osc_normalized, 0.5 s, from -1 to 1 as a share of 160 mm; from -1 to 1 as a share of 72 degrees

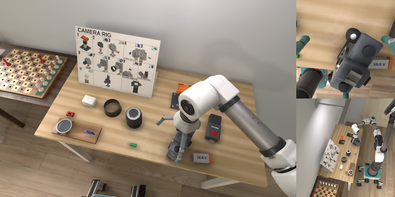R 387 -315 105, 0 0 -100, -49 -87 0, 175, tips 0 -97 199, 83 48 200, -83 48 200. Base. Camera 146 -202 767, 53 4 -85, 11 -99 2

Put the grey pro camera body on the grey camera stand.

[0.000, 0.000, 0.000, 0.000, 0.000, 0.000, -0.77, 0.000, 0.131, 0.001, -0.031, -0.018, -0.001, 0.027, -0.017, 0.000, 0.000, 0.000, 0.000]
